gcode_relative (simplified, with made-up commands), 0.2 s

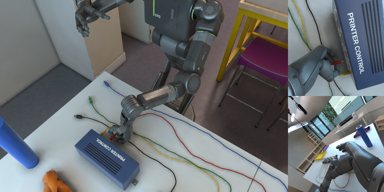R 439 -66 427, -4 98 -18, 99 6 9, 96, tips 15 -12 123, 21 106 124, 4 106 125, -13 107 122, -28 104 102. L 646 151 32, 45 -67 -59, 12 -61 78, 2, tips 17 -34 106, 19 -57 108, 7 -44 67, -10 -41 59, -21 -40 54. Base. Camera 914 599 953, -46 -42 -78, -64 76 -3

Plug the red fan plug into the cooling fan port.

T2 G91 G1 X5.2 Y0.4 Z-0.2 A0.0 B0.4 C0.0 S0.0
